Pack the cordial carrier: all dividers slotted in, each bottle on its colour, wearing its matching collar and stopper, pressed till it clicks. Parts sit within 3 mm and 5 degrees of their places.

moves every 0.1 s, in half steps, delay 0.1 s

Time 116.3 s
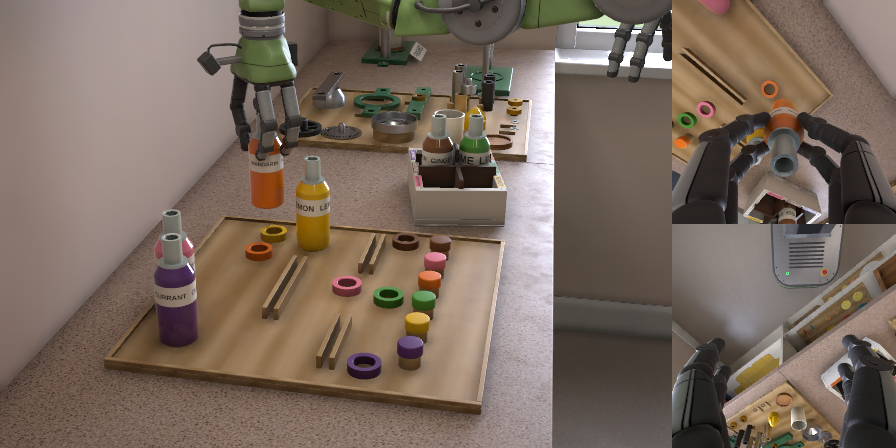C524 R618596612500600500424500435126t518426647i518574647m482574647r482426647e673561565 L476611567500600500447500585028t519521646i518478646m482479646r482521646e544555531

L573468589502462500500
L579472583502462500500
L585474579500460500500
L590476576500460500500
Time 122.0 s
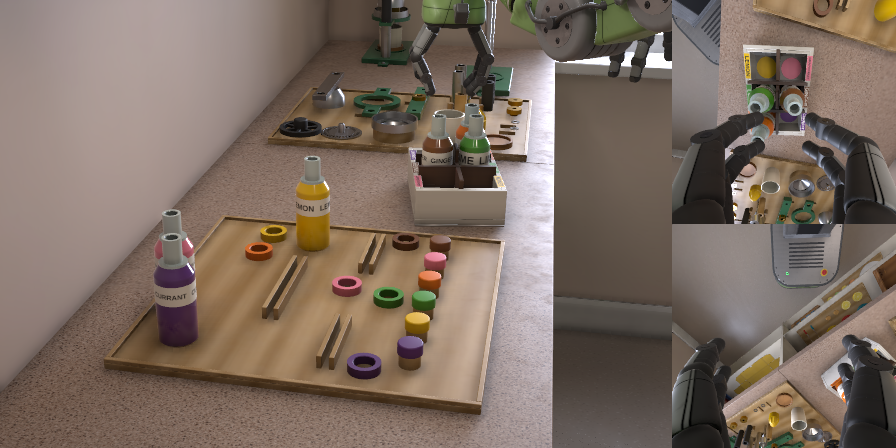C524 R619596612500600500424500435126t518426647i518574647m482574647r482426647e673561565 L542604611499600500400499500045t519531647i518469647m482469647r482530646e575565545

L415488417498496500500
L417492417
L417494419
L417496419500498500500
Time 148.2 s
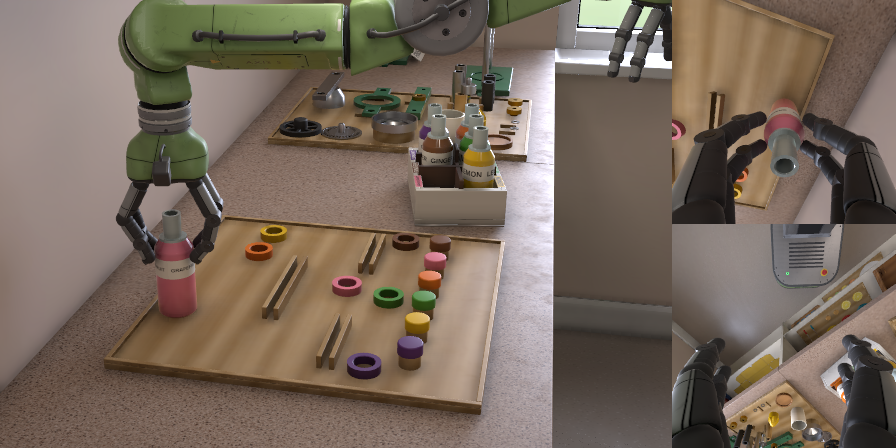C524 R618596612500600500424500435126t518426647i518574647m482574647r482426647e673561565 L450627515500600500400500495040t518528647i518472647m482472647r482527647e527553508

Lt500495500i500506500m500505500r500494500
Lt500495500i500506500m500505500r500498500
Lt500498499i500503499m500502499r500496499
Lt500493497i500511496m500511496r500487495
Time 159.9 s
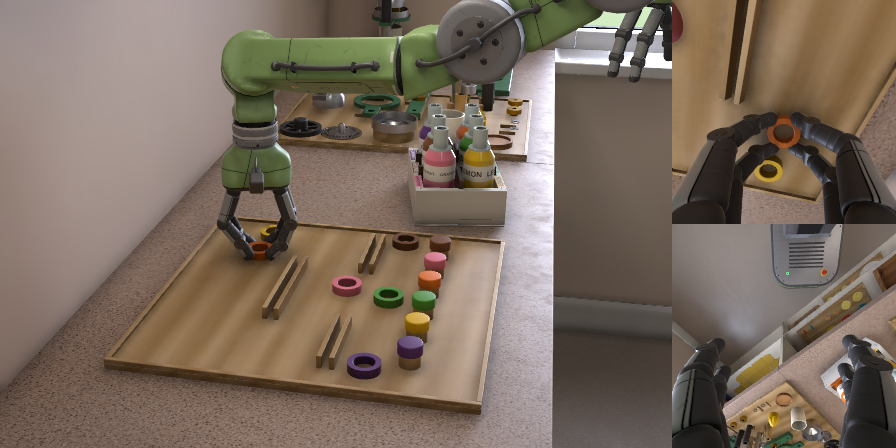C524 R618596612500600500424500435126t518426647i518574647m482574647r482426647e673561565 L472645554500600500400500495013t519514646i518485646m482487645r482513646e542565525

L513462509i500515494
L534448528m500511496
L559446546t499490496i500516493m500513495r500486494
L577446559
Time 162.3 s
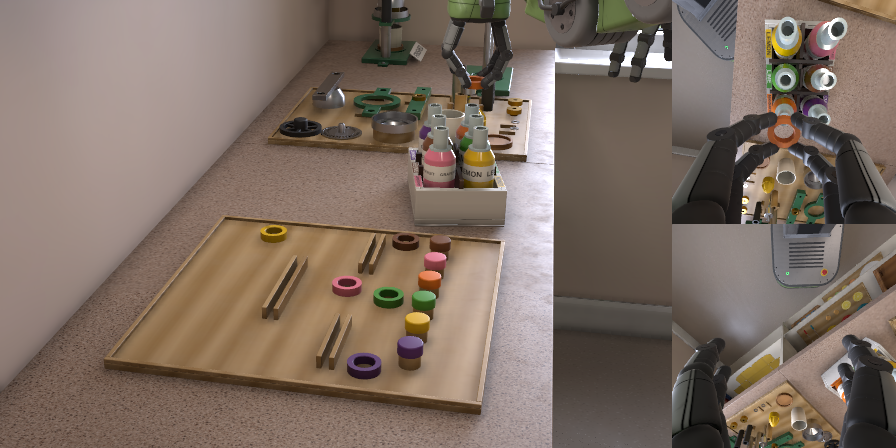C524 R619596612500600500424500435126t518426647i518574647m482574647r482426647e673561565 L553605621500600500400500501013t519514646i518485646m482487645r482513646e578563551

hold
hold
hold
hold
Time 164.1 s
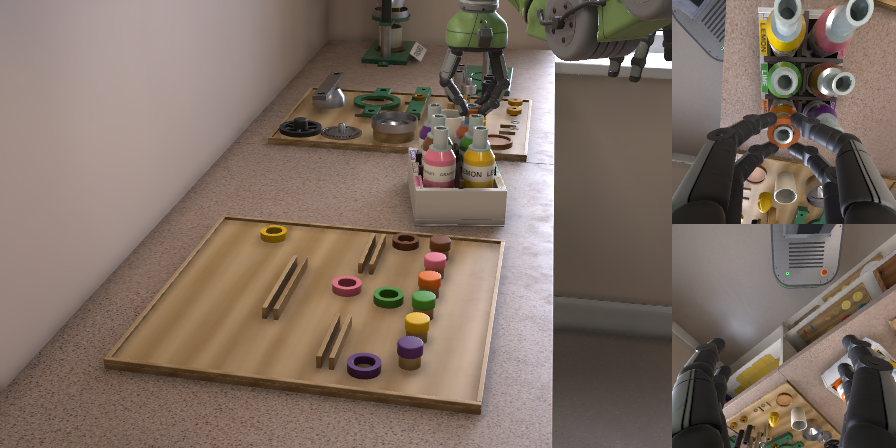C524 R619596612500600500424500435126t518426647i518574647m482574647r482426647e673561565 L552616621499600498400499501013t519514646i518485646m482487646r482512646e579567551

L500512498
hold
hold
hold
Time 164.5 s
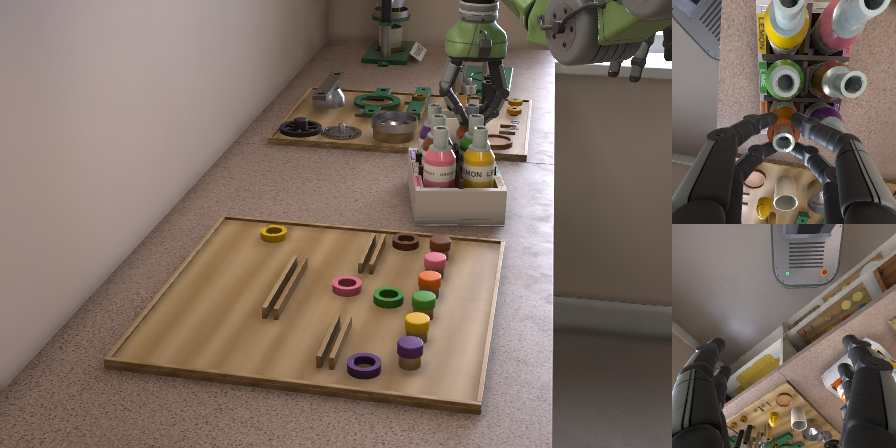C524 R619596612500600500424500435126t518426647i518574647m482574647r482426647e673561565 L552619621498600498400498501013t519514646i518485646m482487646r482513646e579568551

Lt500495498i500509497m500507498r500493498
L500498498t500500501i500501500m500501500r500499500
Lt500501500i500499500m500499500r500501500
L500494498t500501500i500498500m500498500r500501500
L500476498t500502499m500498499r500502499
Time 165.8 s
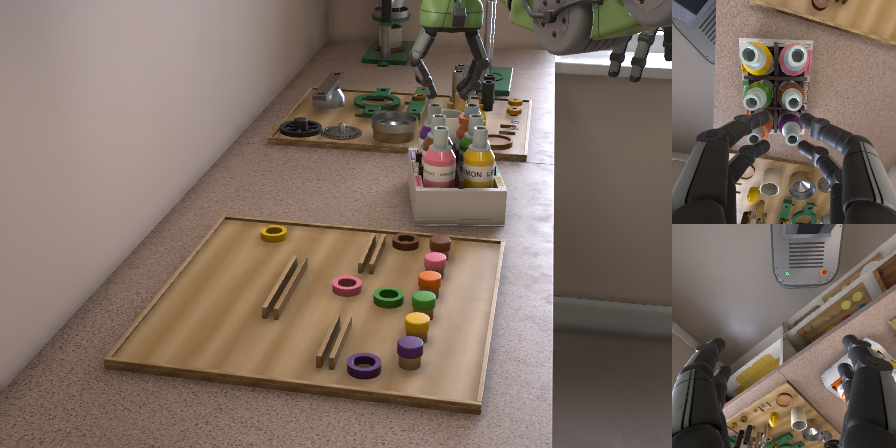C524 R619596612500600500424500435126t518426647i518574647m482574647r482426647e673561565 L539606612499600498400499501033t518524646i518475647m482476646r482525647e573564547

L402524436500498500500
L402528436500496500500
L404528438
L406530436502496500500
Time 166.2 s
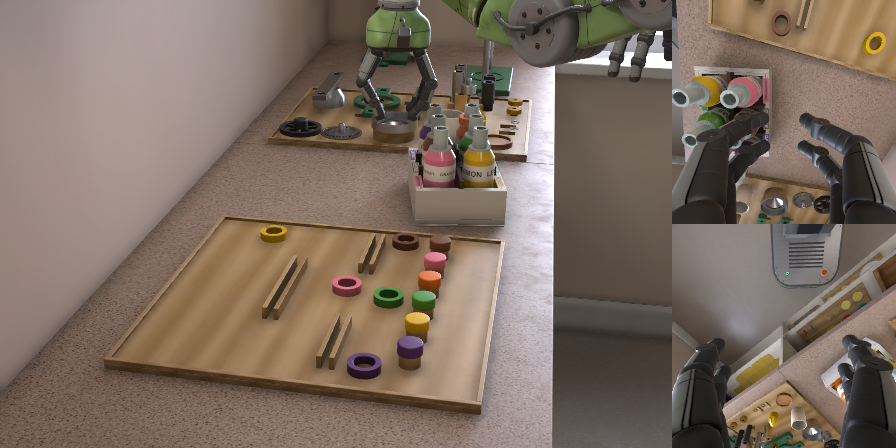C524 R619596612500600500424500435126t518426647i518574647m482574647r482426647e673561565 L518611599499600499400499499033t518524646i518475647m482476647r482525647e565566541

L408532436
L410538434
L412540434500498502500
L412542432500496502500
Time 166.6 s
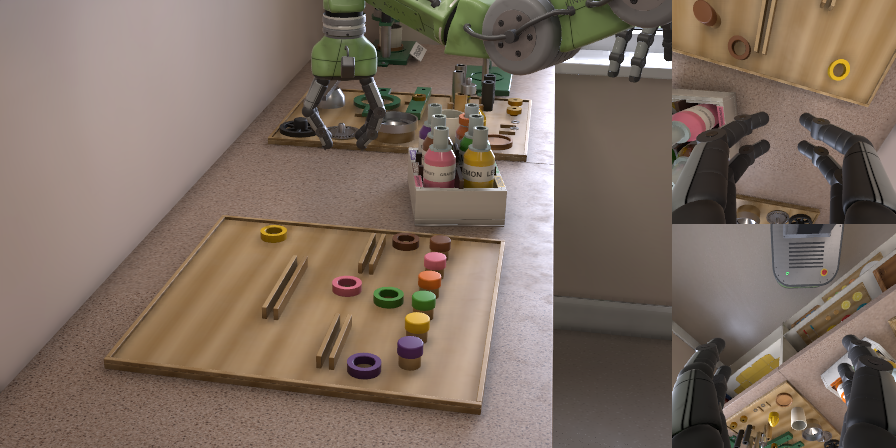C524 R619596612500600500424500435126t518426647i518574647m482574647r482426647e673561565 L499618586500600499400500497033t518524646i518475647m482476647r482525647e557566536

L416544433
L424546439502498500500
L437548450
L462546470
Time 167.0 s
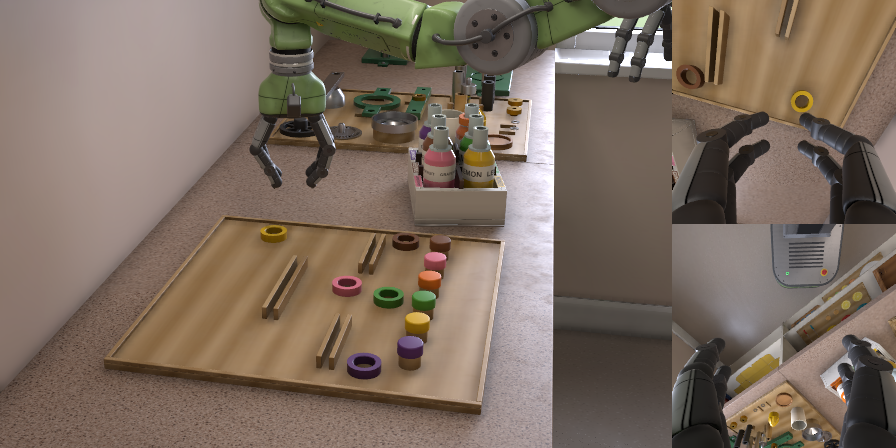C524 R618596612500600500424500435126t518426647i518574647m482574647r482426647e673561565 L484626574500600499400500495033t518524646i518475647m482476647r482525647e547565532

L485542487
L500524498
L504506500
hold
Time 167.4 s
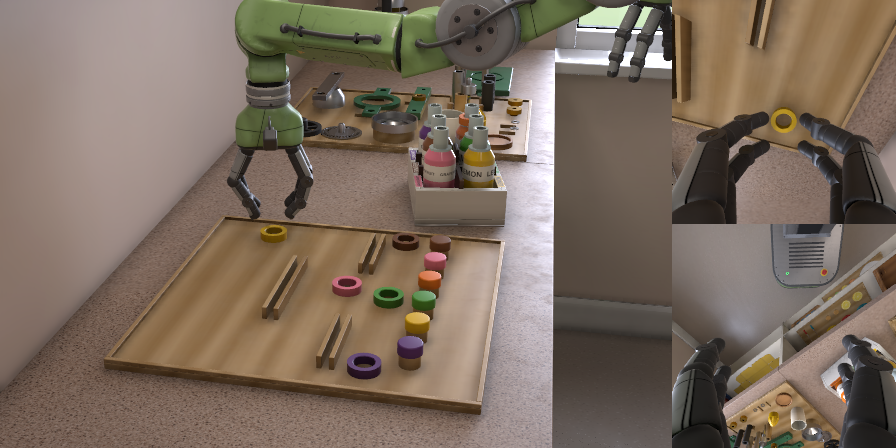C524 R618596612500600500424500435126t518426647i518574647m482574647r482426647e673561565 L476636569501600500400501495033t518524646i518475647m482476647r482525647e543563531

L504498500500500502500
L502498500
L502500498
L502508498
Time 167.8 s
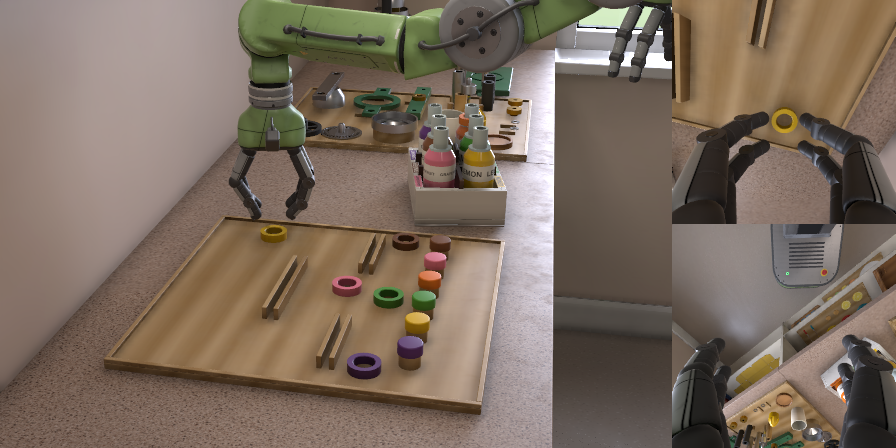C524 R619596612500600500424500435126t518426647i518574647m482574647r482426647e673561565 L477636569500600500400500495033t518524646i518475647m482476647r482525647e544564531

L502520500
L502530500
L504534500
L502528498
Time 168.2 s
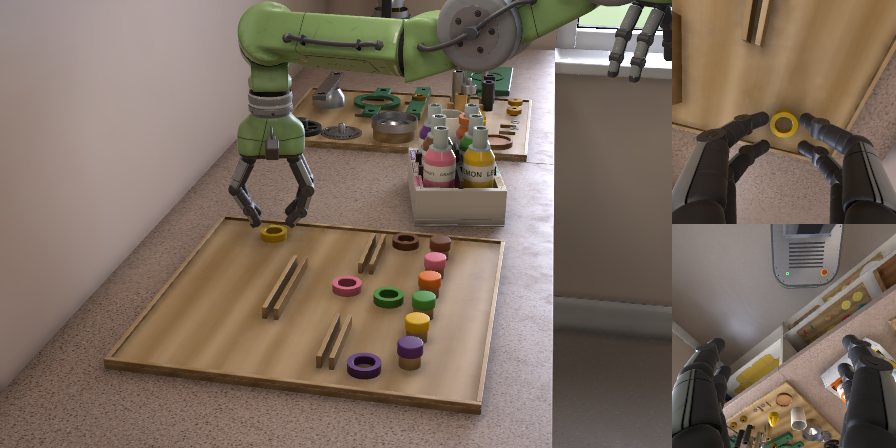C524 R618596612500600500424500435126t518426647i518574647m482574647r482426647e673561565 L476640569500600500400500495033t518524646i518475647m482476647r482525647e543564532

L502520500
L500508500
hold
L504498498
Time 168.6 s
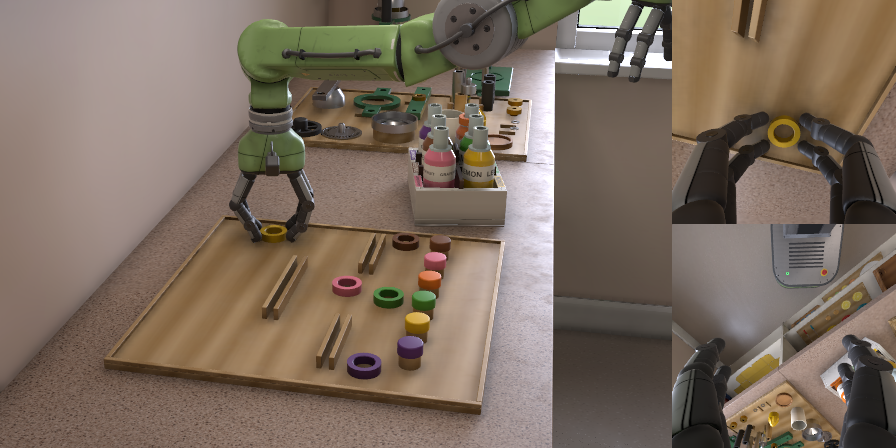C524 R618596612500600500424500435126t518426647i518574647m482574647r482426647e673561565 L476645569500600500400500495033t518524646i518475647m482476647r482525647e542563532

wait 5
L504498500r500499500
hold
hold
hold
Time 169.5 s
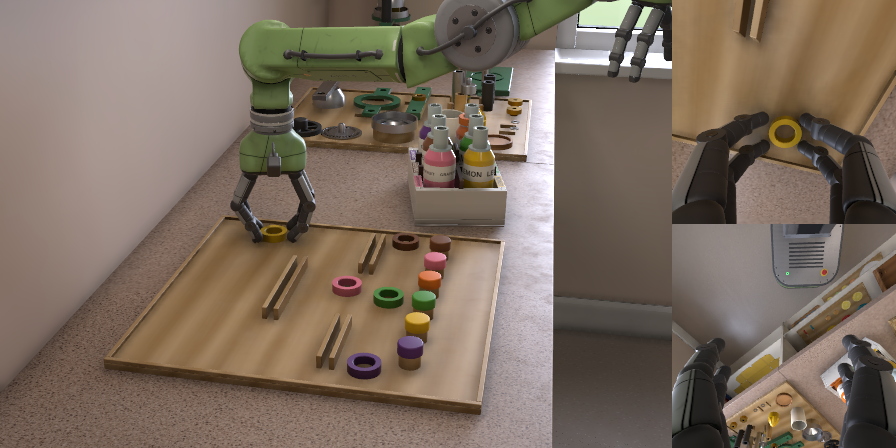C524 R618596612500600500424500435126t518426647i518574647m482574647r482426647e673561565 L477645569500600500400500495033t518524646i518475647m482476647r482524647e543564532

Lt500496500i500505500m500505500r500495500
hold
Lt500496500i500505500m500505500r500495500
Lt500496500i500505500m500505500r500495500
Lt500496500i500505500m500505500r500495500
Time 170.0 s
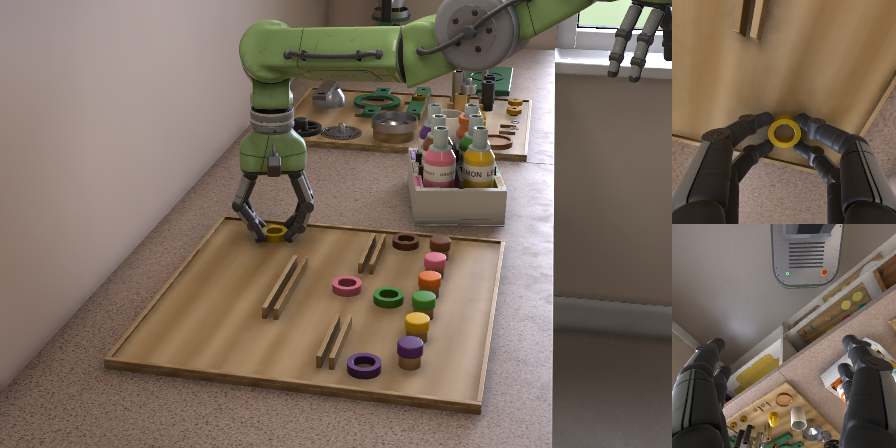C524 R618596612500600500424500435126t518426647i518574647m482574647r482426647e673561565 L477645569500600500400500495024t518520646i518480647m482481647r482519647e543564532

Lt500496500i500502500m500505500r500495500
Lt500498500i500504499m500503499r500496499
Lt500494497i500510496m500509496r500490496
Lt500490495i500517493m500515493r500485493
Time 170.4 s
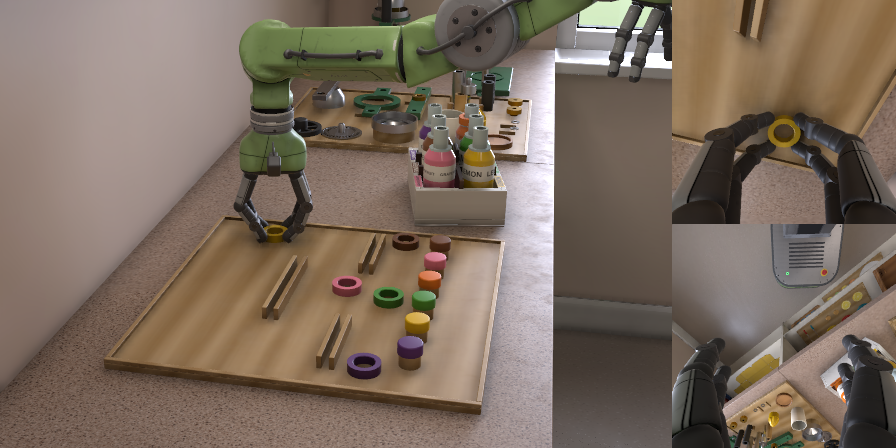C524 R619596612500600500424500435126t518426647i518574647m482574647r482426647e673561565 L477645569500600500400500495020t518518647i518482647m482483647r482516647e543564532

Lt500490496m500515494r500486494
L504486500i500513495
L508468500
L528448508m500511496
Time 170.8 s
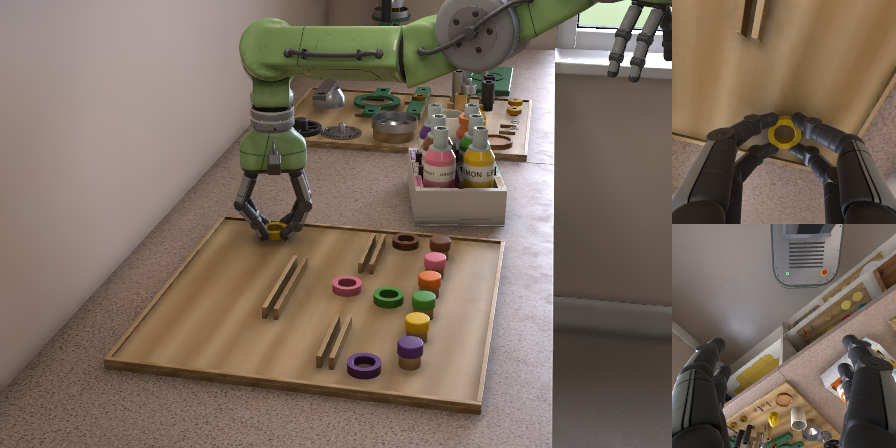C524 R618596612500600500424500435126t518426647i518574647m482574647r482426647e673561565 L477644569500600500400500495013t519515645i518486645m482487645r482513645e543564532

L555438515
L581432523
L593430526500502500500
L596432528500504498500
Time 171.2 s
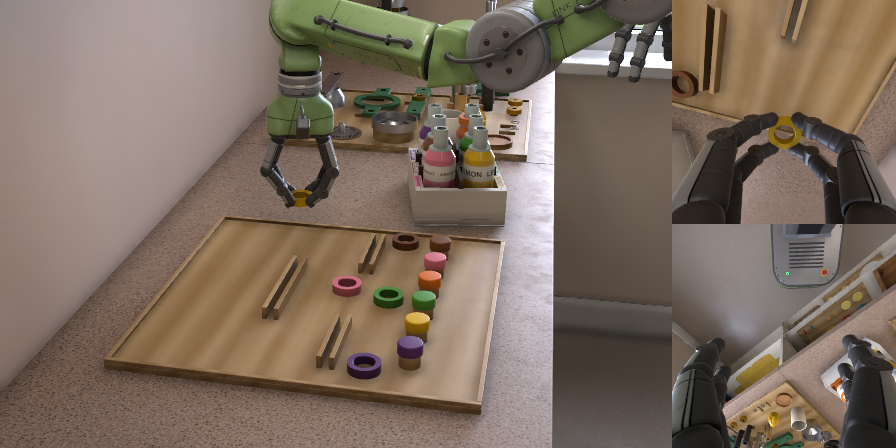C524 R618596612500600500424500435126t518426647i518574647m482574647r482426647e673561565 L488631572499600500400499495013t519515645i518486645m482487645r482513645e552569530

L598436528
L598438530498502498500
L600440530498502498500
L602442530498504498500
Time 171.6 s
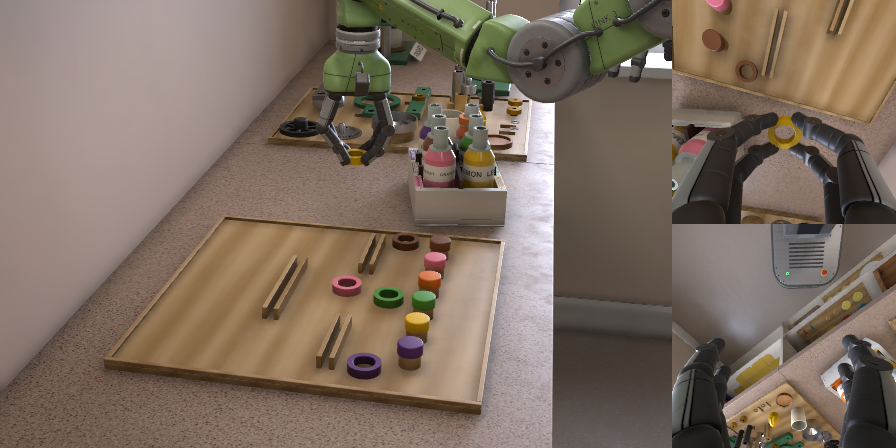C524 R619596612500600500424500435126t518426647i518574647m482574647r482426647e673561565 L508618579499600500400499497013t519515645i518486645m482487645r482513645e564572529

L604444528
L604448528500504498500
L606450531
L606454531500504498500
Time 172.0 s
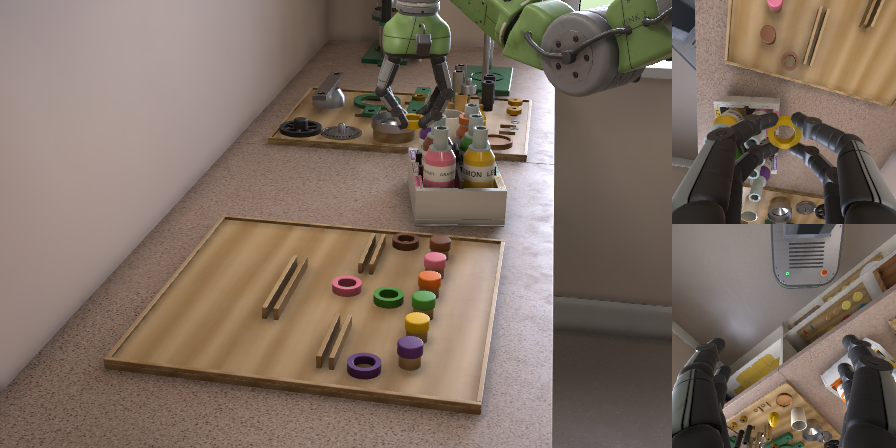C524 R619596612500600500424500435126t518426647i518574647m482574647r482426647e673561565 L529607585499600500400499499013t519515645i518486645m482487645r482513645e574571528

L602460528
L591478524
L571502518
L545522511
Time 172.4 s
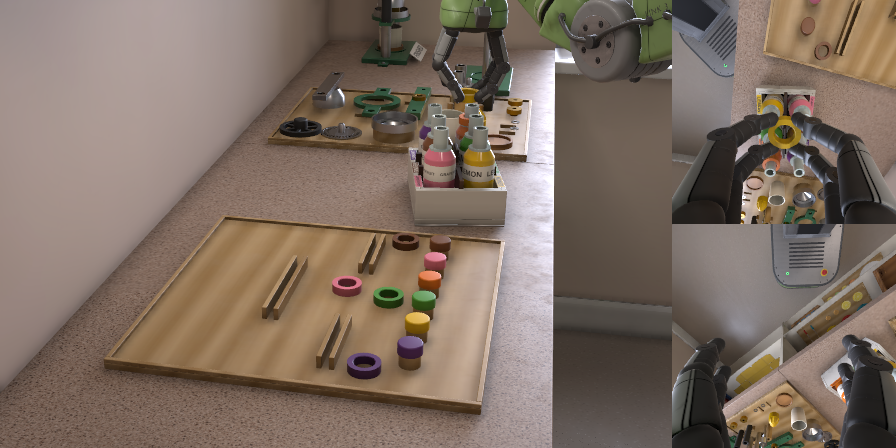C524 R619596612500600500424500435126t518426647i518574647m482574647r482426647e673561565 L548601591499600500400499501013t519515645i518486645m482487645r482513645e582567528

L522536505
L506532500
L500518498500500498500
L500502498t498492497i501512496m501511496r501488496
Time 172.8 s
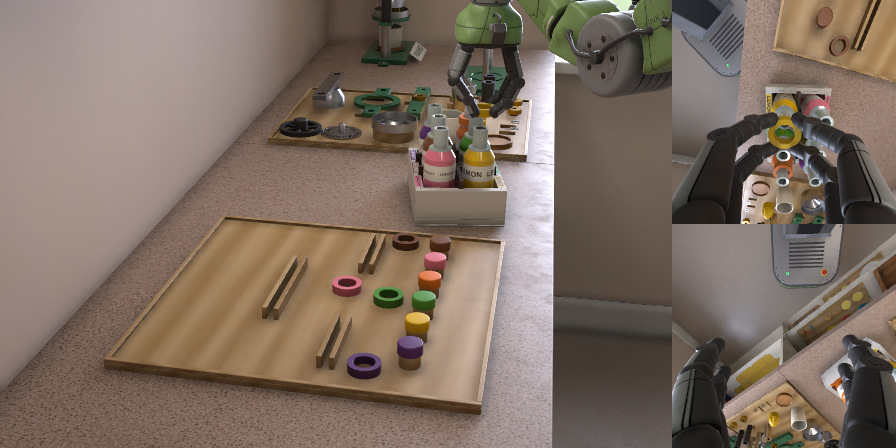C524 R619596612500600500424500435126t518426647i518574647m482574647r482426647e673561565 L552607592499600500400499501013t519515645i518486645m482487645r482513645e584571527

Li501512496m501511496r501488496
Li501512495m501511495r501488495
L502506498i501512495m501511495r501488495
L500518500498500500500i501512495m501511495r501488495
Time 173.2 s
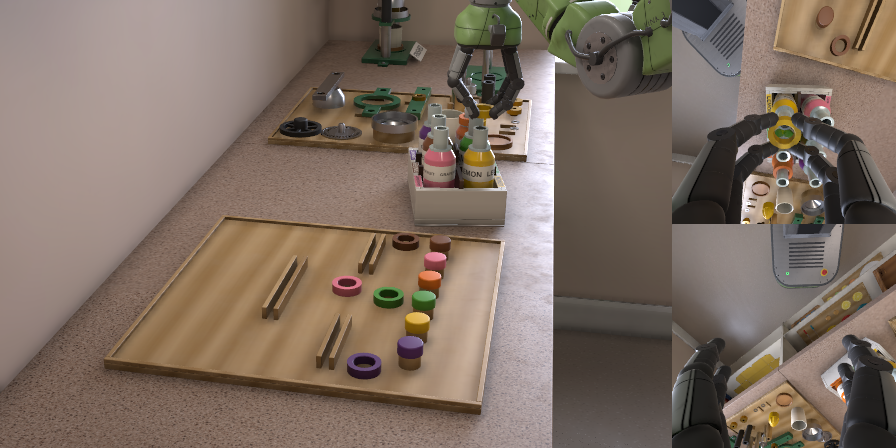C524 R619596612500600500424500435126t518426647i518574647m482574647r482426647e673561565 L552607592500600500400500501013t519515645i518486645m482487645r482513645e584571527

L500528500i501512495m501511495r501488495e500508500
L500530500i501512495m501511496r501488495e502506496
L502530498i501512495m501511496r501488495e504508492
L502532496i501512495m501511496r501488495e505510490
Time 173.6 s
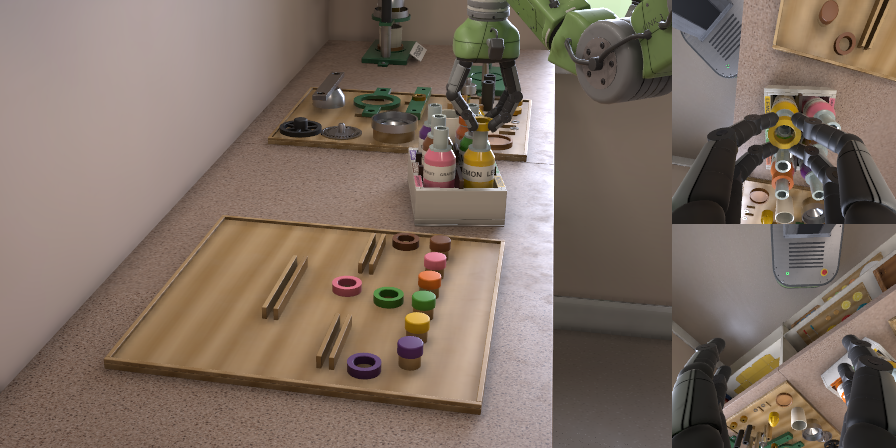C524 R619596612500600500424500435126t518426647i518574647m482574647r482426647e673561565 L552613592500600499400500501013t519515645i518486645m482487645r482513645e584573527

L502530496i502512495m502511495r502488495e502512492
L502526498i502512495m502512495r502488495e502512494
L500516498t499491496i502512495m502512495r502488495
L500506498i502512495m502511496r502488495
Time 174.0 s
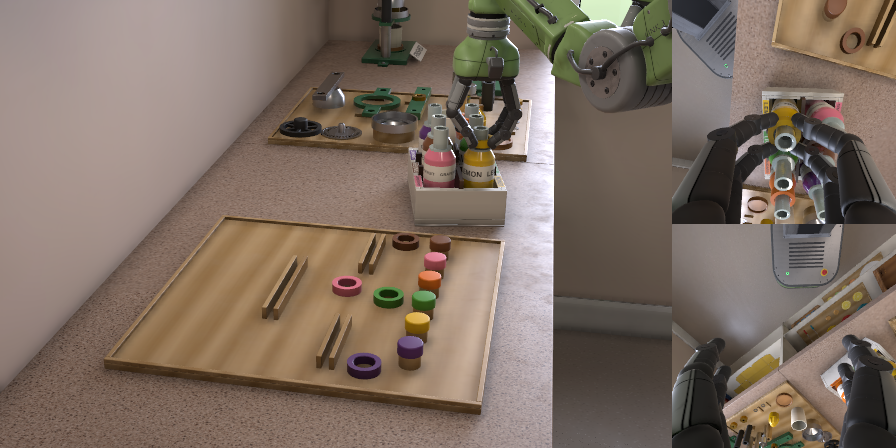C524 R619596612500600500424500435126t518426647i518574647m482574647r482426647e673561565 L552618592500600499400500501013t518515645i518486645m482487645r482513646e585575526

Li502512495m502511496r502488495
Li502512495m502512495r502488495
Li502512495m502512495r502488495
Li502512495m502512495r502488495
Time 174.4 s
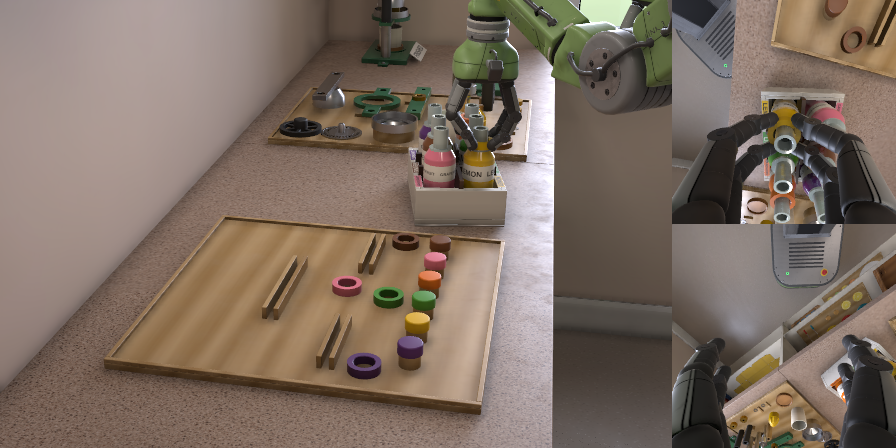C524 R619596612500600500424500435126t518426647i518574647m482574647r482426647e673561565 L552619592500600499400500501013t518515645i518486645m482486645r482513646e585576525

Li502512495m502512495r502488495
L500500498i502512495m502512495r502488495
Li502512495m502512495r502488495
Li502512495m502512495r502488495
Li502512495m502512495r502488495
Li502512495m502512495r502488495
Lt500494498i501509497m501509497r501491497
Lt500498499i500503499m500503499r500497499
L500498498t500501500i500499500m500499500r500501500
Lt500501500m500499500r500501500
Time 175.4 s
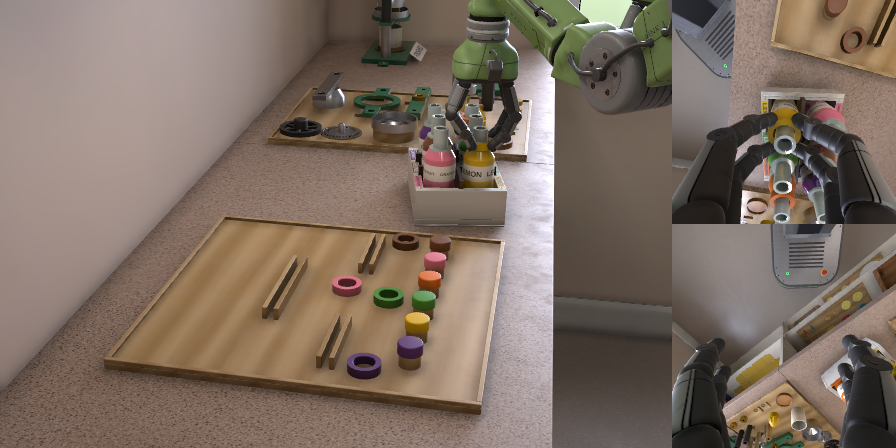C524 R619596612500600500424500435126t518426647i518574647m482574647r482426647e673561565 L552619592500600499400500501015t519516645i518485646m482486646r482514646e585576525

L500494498t500501500i500499500m500498500r500502500
L502476498t500502500i500498500m500498500r500502500
L500456498t500506500i500494500m500493500r500507500
L495444490t500508500i500492500m500493500r500509500
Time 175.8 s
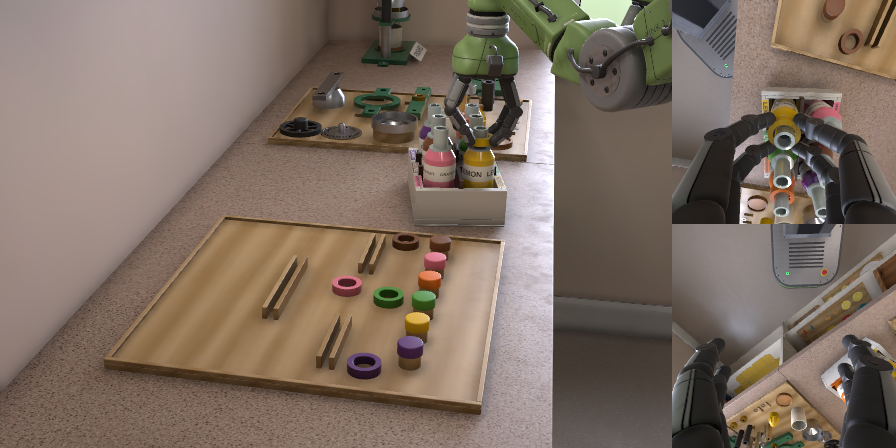C524 R619596612500600500424500435126t518426647i518574647m482574647r482426647e673561565 L552616592500600499400500501020t519518646i518482646m482483646r482517646e585575526

L483444477500502500500t500505501m500494501r500507501
L465462452500504500500i500497501
L446486431498508500500
L433508414498514500500m500499500
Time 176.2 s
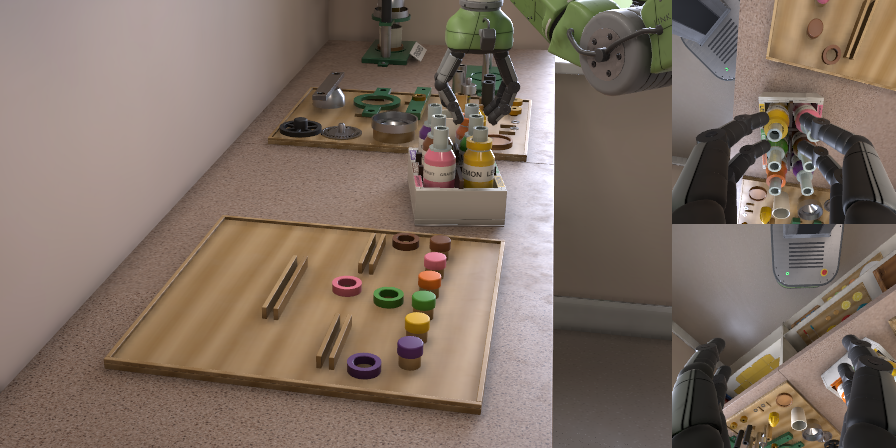C524 R619596612500600500424500435126t518426647i518574647m482574647r482426647e673561565 L547607585500600500400500503033t519524646i518475647m482476647r482525647e584569524

L429520410500520500500
L430526408500522500500
L430528408500522502500
L430532408500522502500
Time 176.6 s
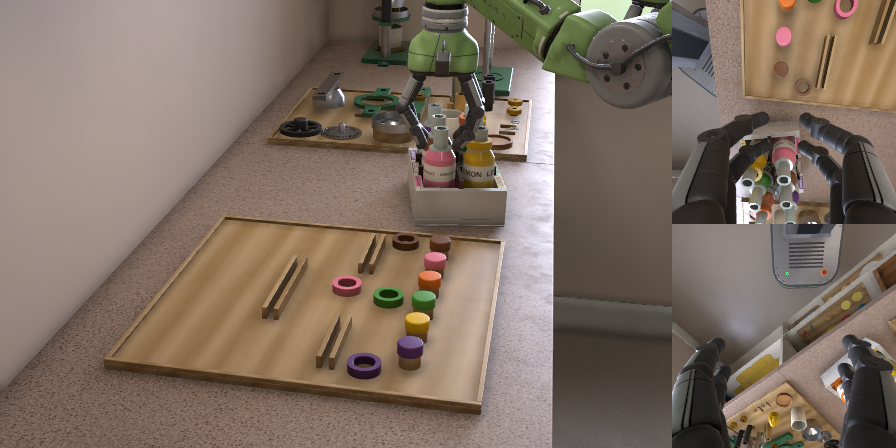C524 R619596612500600500424500435126t518426647i518574647m482574647r482426647e673561565 L533611567501600500401501516033t519524647i518475647m482476646r482525647e584570515

L430536408500524502500
L431538410500524502500
L431538410498522502500
L431544412498522502500
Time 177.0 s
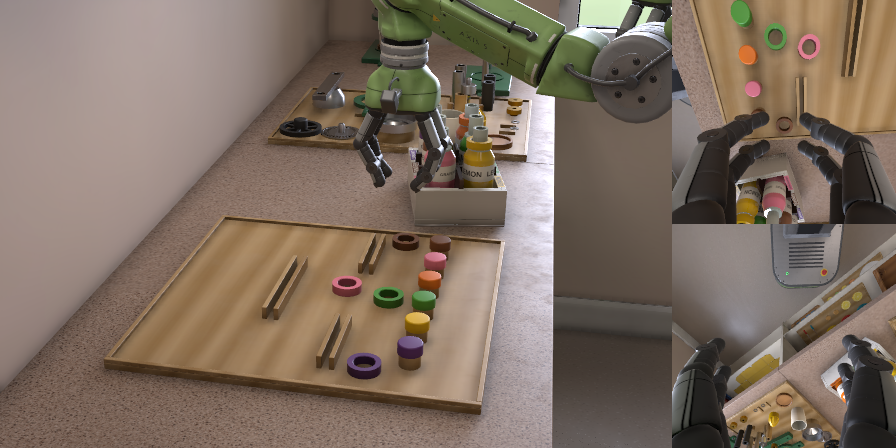C524 R619596612500600500424500435126t518426647i518574647m482574647r482426647e673561565 L518619548501600501405500532033t519524647i518476647m482476646r482525647e583572510

L433546414500520502500
L441550422500516502500
L450550435500510502500
L468550460
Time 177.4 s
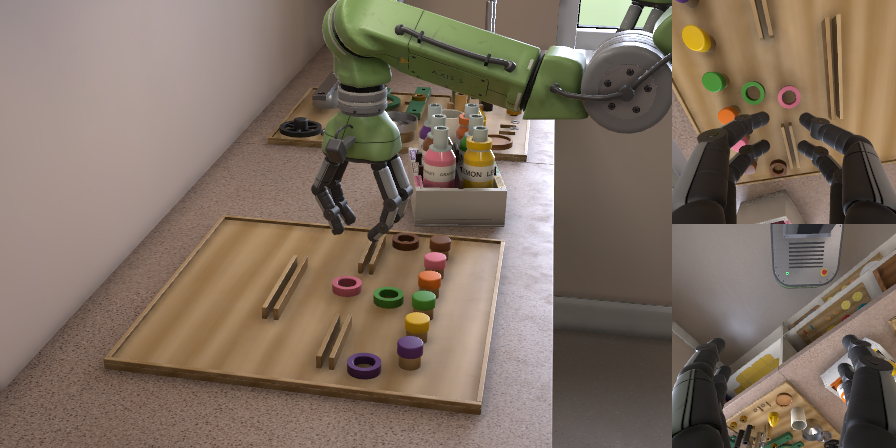C524 R618596612500600500424500435126t518426647i518574647m482574647r482426647e673561565 L505629531501600500410501544033t519524647i518476647m482476646r482525647e579574508

L487544483500502502500
L500528496
L502508500
hold
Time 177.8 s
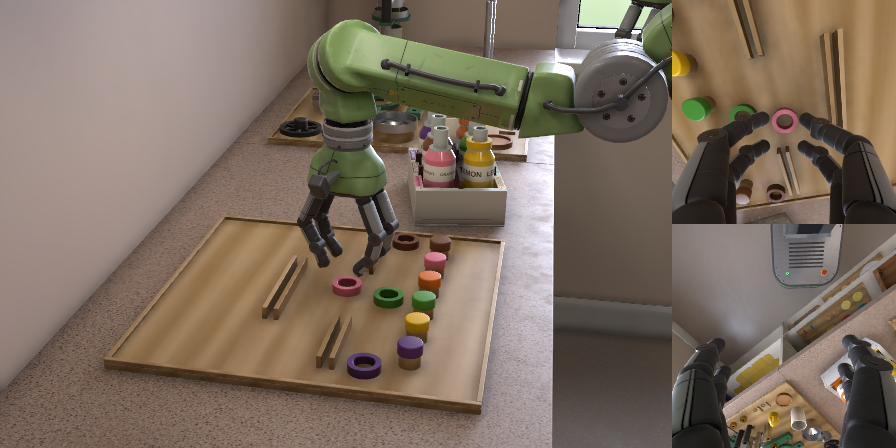C524 R618596612500600500424500435126t518426647i518574647m482574647r482426647e673561565 L502636528500600500411500545033t519524647i518476647m482476646r482525647e577576507

hold
hold
hold
L500518500
L500538500
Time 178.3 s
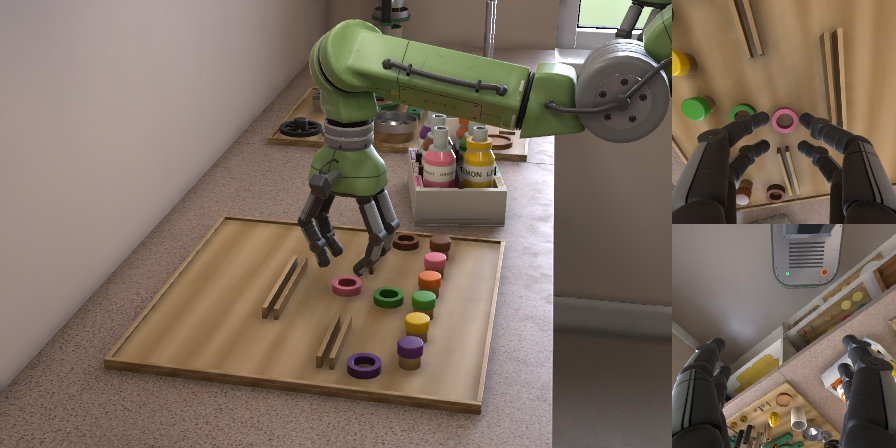C524 R618596612500600500424500435126t518426647i518574647m482574647r482426647e673561565 L502636528500600500411500545033t519524647i518476647m482476646r482525647e577577507

L502544500498500500500
L502534500
L502520498
L502506498
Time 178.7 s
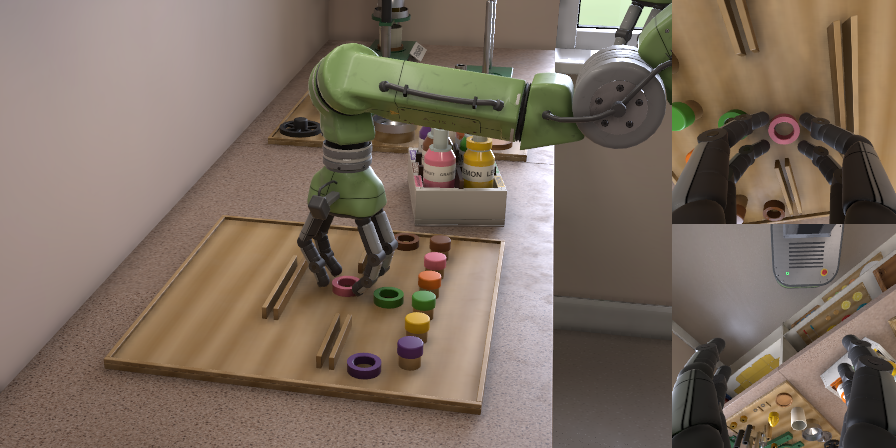C524 R618596612500600500424500435126t518426647i518574647m482574647r482426647e673561565 L502644528500600499411501546033t519524647i518476647m482476646r482525647e576579508

hold
Le502472498
hold
Le502476498
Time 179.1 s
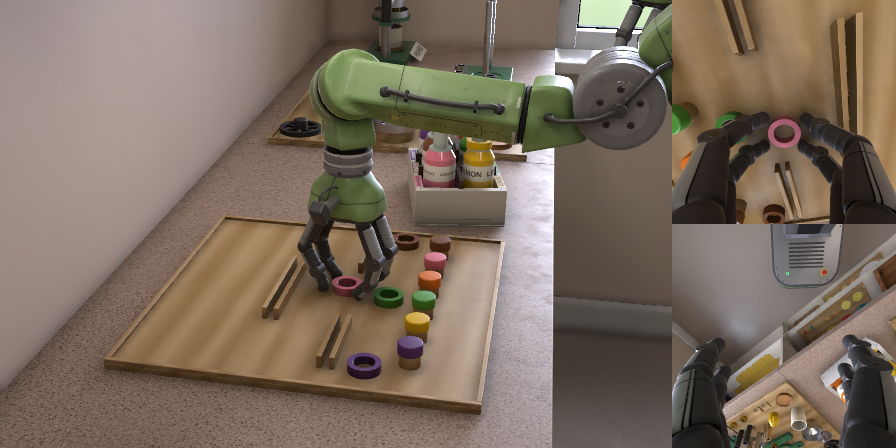C524 R619596612500600500424500435126t518426647i518574647m482574647r482426647e673561565 L502645528500600500411500545033t519524647i518476647m482476646r482525647e576578508

Le500482500
hold
Lr500499500
Lt500497500i500504500m500502500r500496500
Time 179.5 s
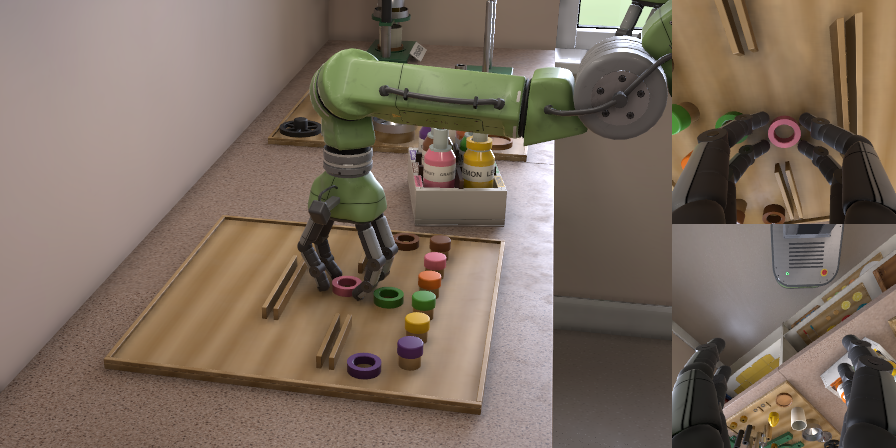C524 R618596612500600500424500435126t518426647i518574647m482574647r482426647e673561565 L502645528500600499411500545033t519524647i518476647m482476646r482525647e576575508

L502500500t500495500i500506500m500505500r500495500
Lt500495500r500494500
Lt500495500i500506500m500505500r500494500
Lt500495500i500506500m500505500r500495500
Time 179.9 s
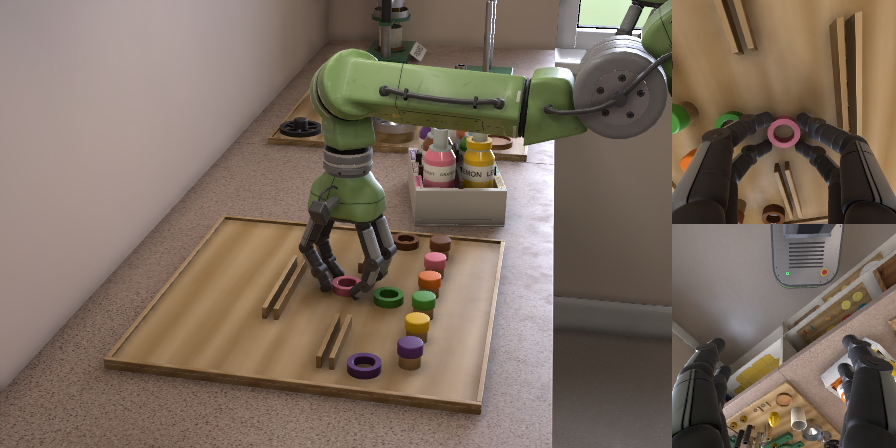C524 R618596612500600500424500435126t518426647i518574647m482574647r482426647e673561565 L502645528500600499411500545024t519520646i518480647m482479646r482521647e576576508

Lt500495500i500506500m500505500r500494500
Lt500495500i500506500m500505500r500494500
Lt500499499i500503499m500502499r500498499
Lt500495498i500509496m500508497r500492497
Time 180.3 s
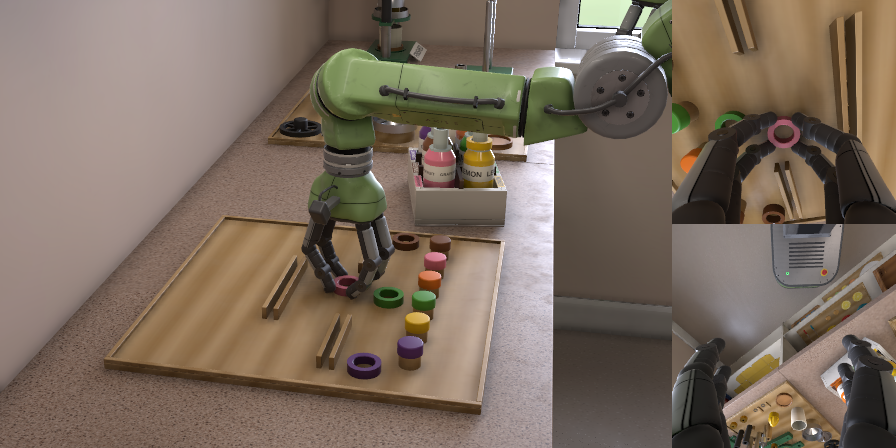C524 R619596612500600500424500435126t518426647i518574647m482574647r482426647e673561565 L502645528500600499411500545015t519515647i518484648m482483647r482516647e576576508

Lt500491496i500515493m500514494r500486494
L502498500t500488495i500517492m500516493r500483493
L504482502i500516493m500515494
L507462510t499490496
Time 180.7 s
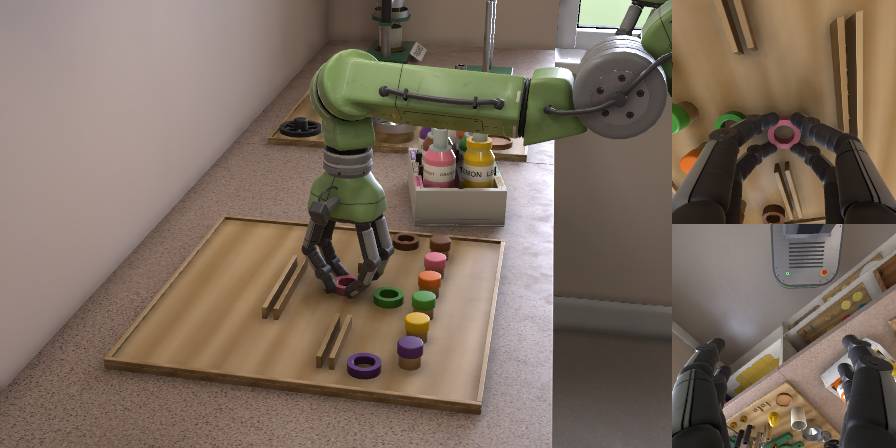C524 R618596612500600500424500435126t518426647i518574647m482574647r482426647e673561565 L502645528500600499411500545011t519514646i518487646m482485646r482515646e576576508

L520442533500498500500
L533434554500494500500i500515494
L540428571500488500500
L541430577502482500500
